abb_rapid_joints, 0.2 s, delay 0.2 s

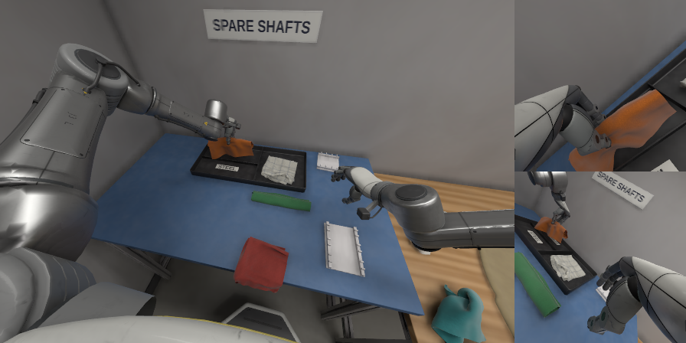R joints 83 76 -120 137 -14 -50 114, 547 -184 172, 31 12 -94, 87 35 34, 60, tips 12 13 134, 25 89 135, 7 89 136, -11 90 132. L joints 94 53 -124 86 50 -32 85, 804 296 128, 4 12 -99, -100 2 -4, 14, tips 14 -26 135, 26 -55 136, 6 -58 139, -12 -56 130. Torso joints 835. Base. Head 12 46. Camera 137 17 634, 68 14 -72, 21 -98 0
T_ROB_R: MoveAbsJ [83.5,75.9,-120.1,136.6,-13.5,-49.7,114.0], vmax, fine, tool0;
T_ROB_R: g_MoveTo 60.0;
T_ROB_R: Set_thumb [12.4,12.7,134.0];
T_ROB_R: Set_index [24.6,88.6,135.3];
T_ROB_R: Set_middle [6.5,89.2,135.8];
T_ROB_R: Set_ring [-11.2,89.8,131.7];
T_ROB_L: MoveAbsJ [94.0,52.5,-124.2,86.3,50.4,-31.9,85.3], vmax, fine, tool0;
T_ROB_L: g_MoveTo 14.4;
T_ROB_L: Set_thumb [14.4,-26.0,135.3];
T_ROB_L: Set_index [25.9,-54.9,136.0];
T_ROB_L: Set_middle [6.4,-58.2,139.1];
T_ROB_L: Set_ring [-11.6,-55.6,129.7];
Set_torso [835.0];
Set_base [0.0,0.0,0.0];
Set_head [12.0,45.9];

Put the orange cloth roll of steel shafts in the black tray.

T_ROB_R: MoveAbsJ [83.4,76.0,-120.1,136.7,-13.6,-49.7,114.0], vmax, fine, tool0;
T_ROB_R: g_MoveTo 60.5;
T_ROB_R: Set_thumb [12.5,12.7,134.0];
T_ROB_R: Set_index [24.6,88.0,135.5];
T_ROB_R: Set_middle [6.5,89.1,135.8];
T_ROB_R: Set_ring [-11.3,90.0,131.7];
T_ROB_L: MoveAbsJ [92.1,51.3,-123.5,84.2,49.3,-31.7,85.7], vmax, fine, tool0;
T_ROB_L: g_MoveTo 0.0;
T_ROB_L: Set_thumb [21.4,-75.6,114.0];
T_ROB_L: Set_index [18.1,-29.4,123.3];
T_ROB_L: Set_middle [5.6,-39.1,128.3];
T_ROB_L: Set_ring [-11.5,-54.0,129.1];
